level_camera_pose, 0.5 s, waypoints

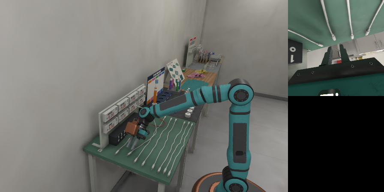R -47 743 939, -42 68 -60, 82 0 -58, 24. Base. Camera 795, 2 39 92, 100 -5 0
R488686485458568440582500442024 B500500500

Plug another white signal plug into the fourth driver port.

R488695485458568440582500443024
